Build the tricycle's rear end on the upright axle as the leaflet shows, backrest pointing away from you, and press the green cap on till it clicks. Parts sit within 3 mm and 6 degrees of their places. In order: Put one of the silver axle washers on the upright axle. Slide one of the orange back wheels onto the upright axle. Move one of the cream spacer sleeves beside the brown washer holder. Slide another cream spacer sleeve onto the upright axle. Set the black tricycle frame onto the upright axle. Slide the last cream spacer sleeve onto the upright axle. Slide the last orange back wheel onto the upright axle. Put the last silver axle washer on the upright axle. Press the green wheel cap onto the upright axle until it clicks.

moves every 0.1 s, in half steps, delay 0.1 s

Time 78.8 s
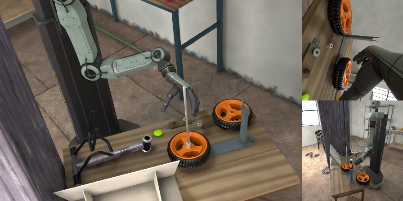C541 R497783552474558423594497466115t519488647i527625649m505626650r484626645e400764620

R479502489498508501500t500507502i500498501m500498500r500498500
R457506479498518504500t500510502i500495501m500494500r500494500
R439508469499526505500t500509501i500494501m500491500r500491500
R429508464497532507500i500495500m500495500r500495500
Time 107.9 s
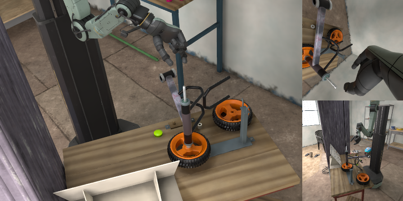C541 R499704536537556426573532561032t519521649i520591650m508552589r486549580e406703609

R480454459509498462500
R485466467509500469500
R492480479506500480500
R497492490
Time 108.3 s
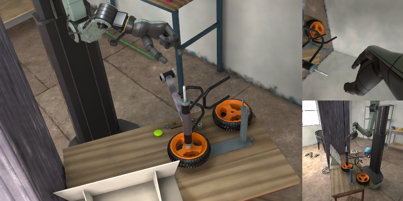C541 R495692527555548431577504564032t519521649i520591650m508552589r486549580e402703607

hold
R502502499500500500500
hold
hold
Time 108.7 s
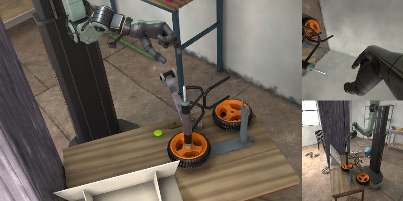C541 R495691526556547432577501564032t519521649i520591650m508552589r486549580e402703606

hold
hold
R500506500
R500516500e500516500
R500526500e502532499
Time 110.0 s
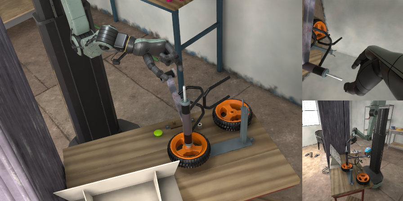C541 R495711526556547432577501564032t519521649i520591650m508552589r486549580e402720607

R500538500e500540500
R500538500e500540500
R500540500e500540500
R500540500e500540500
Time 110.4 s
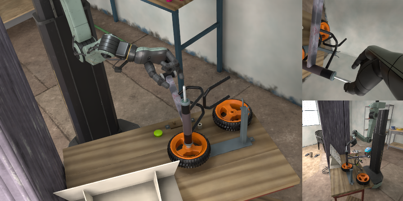C541 R495720526556547432577501564032t519521649i520591650m508552589r486549580e402729607

R500540500e500540500
R500538500e500540500
R500540500e500540500
R500538500e500540500
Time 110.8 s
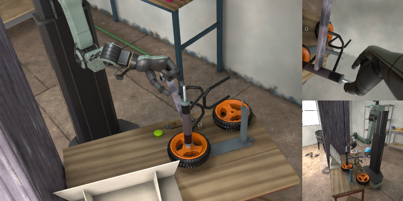C541 R495729526556547432577501564032t519521649i520591650m508552589r486549580e401738607

R500536500e502540499
R500528500e504540495
R500516500e502528496
hold
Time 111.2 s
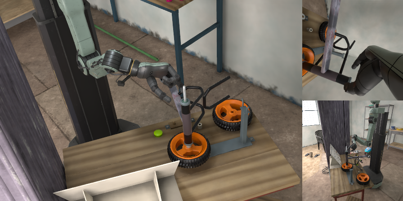C541 R495736526556547432577500564032t519521649i520591650m508552589r486549580e402747607

hold
hold
hold
R511508487
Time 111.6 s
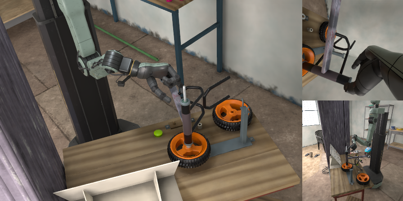C541 R495736526556547432577501564032t519521649i520591650m508552589r486549580e402748606

R521516473
R527518467
R527518467
R523516472502500499500
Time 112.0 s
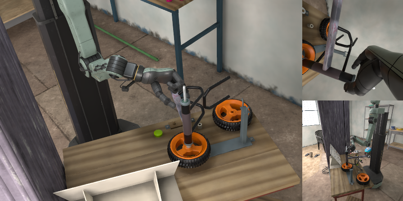C541 R500739520556547432577501564032t519521649i520591650m508552589r486549580e404747603

R517512478
R509506488
hold
R500500500
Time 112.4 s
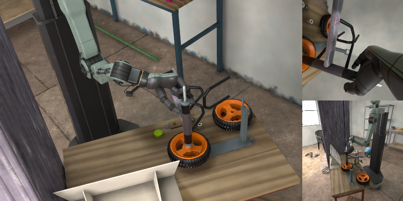C541 R503741516557547432577500564032t519521649i520591650m508552589r486549580e407746599

hold
Rt500503500i500498500
Rt500506500i500495500
hold
Rt500505500i500495500
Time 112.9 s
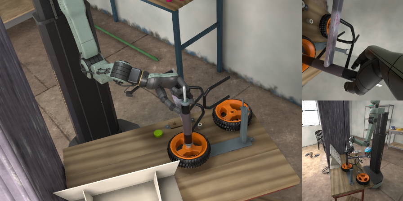C541 R503741516557547432577500564026t520525649i520588650m508552589r486549580e407746599

Rt500504500i500495500
Ri500495500
Rt500504500i500495500
Rt500504500i501495500
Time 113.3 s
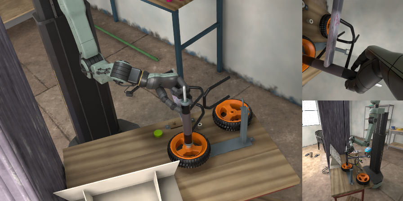C541 R503741516557547432577500564019t520529649i520583650m508552589r486549580e407746599

Rt500504500i500499500
Rt500508498i501490498m500500499r500500499
Rt501518495i502481494m500500496r500500496
Rt502526492i504472491
Ri504474491m500500496r500500496
Rt502526492i504473491m500500496r500500497
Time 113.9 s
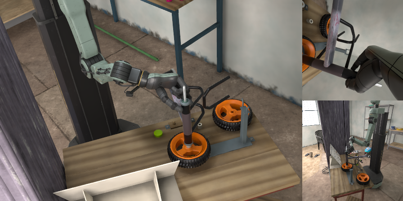C541 R503741516557547432577500564015t520532648i520580650m508553586r486549576e407746599

Rm500500496r500500497
Ri504474492m500500496r500501497
hold
Rm500500496r500501497
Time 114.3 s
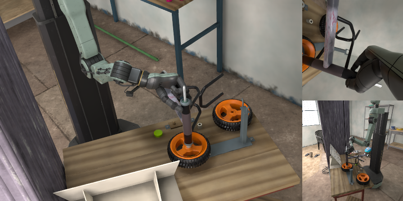C541 R503741516557547432577500564014t520532648i520579650m508553581r486549573e407746599

R499498498
R499488498i504476492m500501497r500501497
R499476498
R500460500
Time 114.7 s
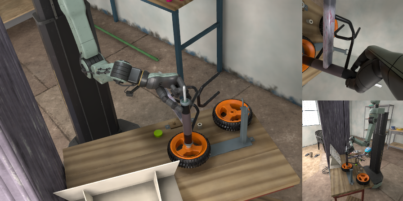C541 R503741516556548433577500564013t520533648i520579650m508553577r486550569e407746599

R498448501m500501499r500501499
R497438502
R497434502
R498430501500504500500
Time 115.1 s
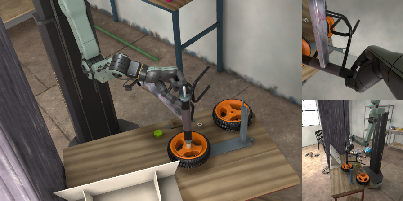C541 R503732516556547432577500564013t523534648i521578650m508554576r486551568e409745595

R499432503500510500500
R502440503499520498500t497523492
R503450505499530498500
R504466507498536501500
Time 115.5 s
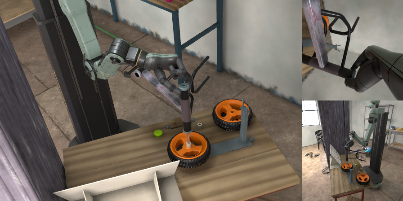C541 R503719516551548428582500558013t523534648i521578650m508554576r486551568e413743591

R506484506498540501500
R506496506499540498500
R506496506499540498500
R505496504499540498500
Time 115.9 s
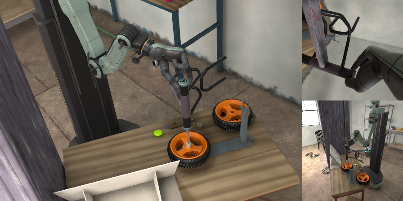C541 R504715516528548417595500531013t523534648i521578650m508554576r486551568e417743596

R507498503498540501500
R507498503498540501500
R507498503498538501500
R507498500500538500500t496523493i504475492
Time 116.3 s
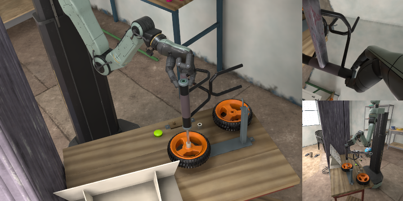C541 R504715516501547412600500501013t522534648i521578650m508554576r486551568e423743600

R507500500500540500500
R507510500498540501500
R507520500498540501500
R506528499500538500500
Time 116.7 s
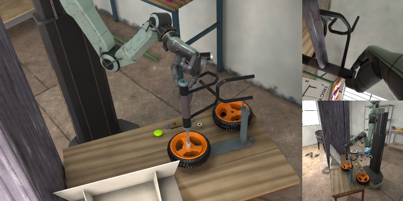C541 R505716516474547416596500471013t521533648i521577650m508554576r486551568e431740601

R506534499501538502500
R505538497499538503500t499525492i504477492
R502532496499538503500
R502522496501538502500
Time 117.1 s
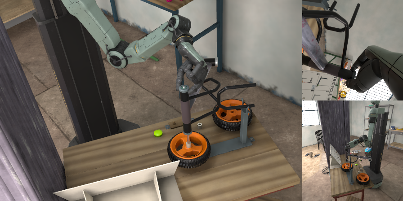C541 R506723516451547427583499444014t517531649i521576649m508554576r486551568e439736602

R501510495500536500500t504527492i503479493
R498502497501530502500
R497498495501526502500t506529491i502480493
R493500492501520502500
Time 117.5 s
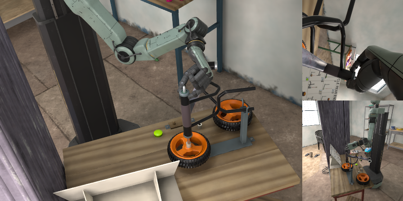C541 R506727517434547441567499425013t517533648i522576649m508554576r486551568e449730600

R490498492502514499500t503523492i503478492
R489498493502508499500
hold
hold
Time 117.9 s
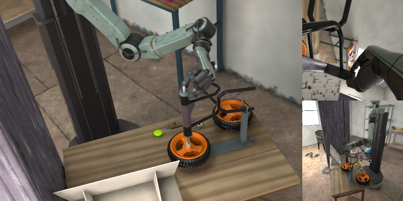C541 R507727517429547449558500419010t518535648i521576649m508554576r486551568e453727598

R486502492t502511497i502489497
Rt499500500i500499500
R487502494t500499500i500501500
hold
Rt500499500i499500500
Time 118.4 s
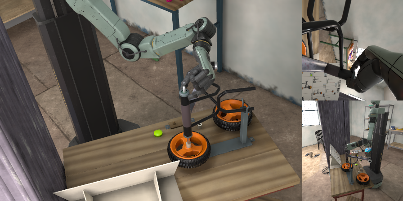C541 R507727516428547449558499419014t519533648i521578650m508554576r486551568e453727598

Ri499499500
Rt499496500i499503500m500500501r500500501
Rt500491500i499508499m500499506r500498505
R493502497501500502500t500487500i499512499m500499507r500499506
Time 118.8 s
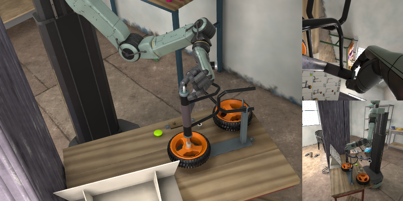C541 R506727516428547449558499418019t518530648i520582650m508554576r486551568e453727598

Rt501492501i499510500m500500507r500499506
Rt501497501i500504501m500500507r500499506
Ri500499501m500499506r500499505
R498502501500492500500m500499505r500499504
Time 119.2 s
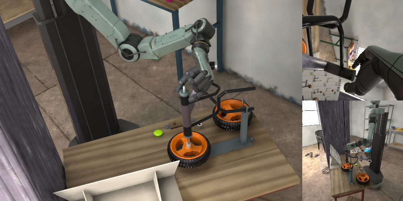C541 R505727516428547449558500418033t519520649i519593650m508553586r486549577e453727598

R495504503500476500500t500501500
R491506505500460500500
R489506505500450500500
R489506505500446500500
